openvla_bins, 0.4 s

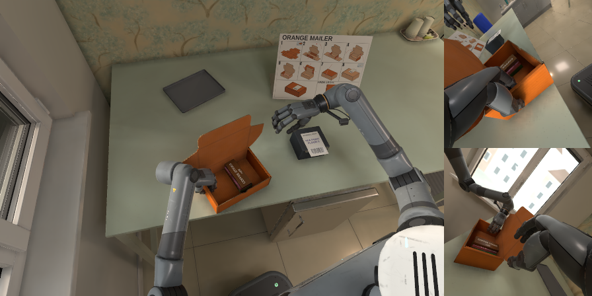R 223 -66 916, -50 58 65, -83 -11 -54, 44, tips 17 17 124, 26 77 125, 6 77 124, -15 77 121. L -61 161 965, -2 55 84, -91 33 -24, 4, tips 17 -37 123, 25 -58 124, 6 -57 124, -13 -55 120. Base. Camera 1938, 2 -55 -84

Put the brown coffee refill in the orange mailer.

128 128 128 128 128 128 116 128 128 128 128 128 128 128 128 128 128 128 128 104 120 132 128 130 132 0 128 128 128 128 128 128 128 128 128 128 128 128 128 128 128
